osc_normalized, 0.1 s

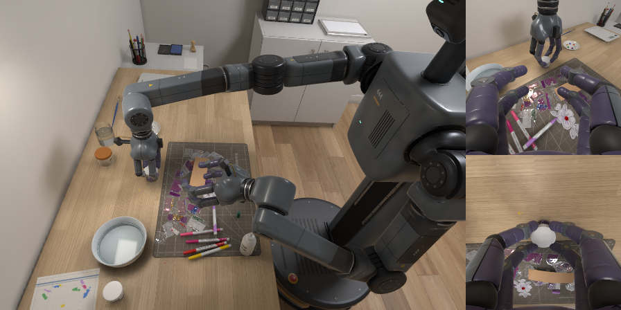R 809 -53 51, -1 0 -100, -1 -100 0, 17, tips 23 -17 175, 22 19 174, -22 20 175, -22 -20 174. L 638 81 177, 72 -51 -47, -58 -81 0, 59, tips 22 39 176, 22 -39 176, -22 -38 176, -22 38 176. Camera 624 567 834, -11 -66 -74, -99 6 10

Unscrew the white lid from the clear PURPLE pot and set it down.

[0.000, 0.001, -0.027, 0.000, 0.000, 0.000, 0.96, 0.000, 0.000, 0.000, 0.000, 0.000, 0.000, 0.000, 0.000, 0.000, 0.000, 0.000, 0.000, 0.000, 0.000, 0.000, 0.000, 0.000, 0.000, 0.23, 0.000, 0.000, 0.000, 0.000, 0.000, 0.000, 0.000, 0.000, 0.000, 0.000, 0.000, 0.000]
